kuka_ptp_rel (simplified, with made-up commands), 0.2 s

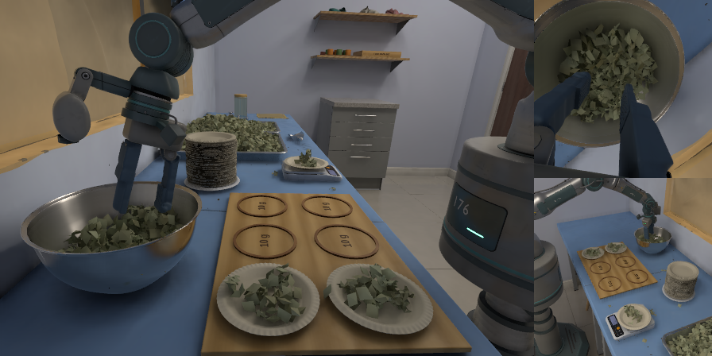R joints -3 62 60 15 42 49, 814 84 137, 27 19 -95, 78 53 33, 50. Torso joints 220. Base. Camera 617 531 342, -6 -94 -33, -100 5 3

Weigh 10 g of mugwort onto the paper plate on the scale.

PTP_REL {A1 0.67, A2 2.13, A3 -3.28, A4 2.47, A5 3.52, A6 -9.35}
GRIP(61.0)
